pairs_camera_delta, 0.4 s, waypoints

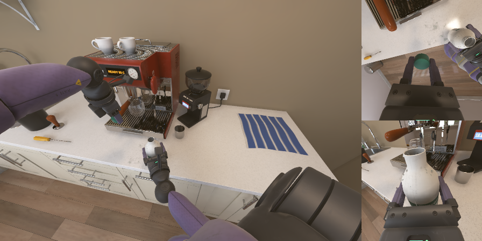R -115 116 504, -37 -58 72, 93 -25 28, 63. L -224 -12 417, -8 52 85, 78 57 -27, 31. Camera 543, 0 -75 -67

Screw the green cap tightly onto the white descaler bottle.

R: position x=+5 y=+18 z=+0 rotation rx=+0.3 ry=-0.1 rz=+0.1 grip=-6 | L: position x=+90 y=+40 z=-6 rotation rx=-12.7 ry=+2.6 rz=-2.4 grip=-31
